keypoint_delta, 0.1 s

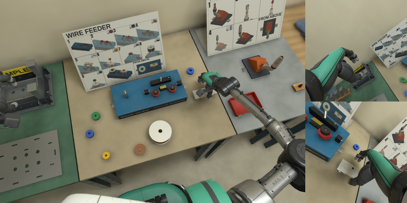R 217 933 487, 0 100 -1, -27 1 96, 71, tips 15 4 125, 24 90 126, 7 89 125, -10 40 66, -22 39 60. L -408 542 274, -7 93 37, 18 37 -91, 43, tips 15 -18 124, 24 -76 126, 6 -76 126, -10 -40 66, -22 -39 60. Camera 986, -3 91 41, 100 3 0

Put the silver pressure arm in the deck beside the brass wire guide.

R501508497497501510503500494t500504500i500496500m500495500r500499500l500500500 L500500500501502496499498504t500500500i500499500m500500500r500500500l500500500
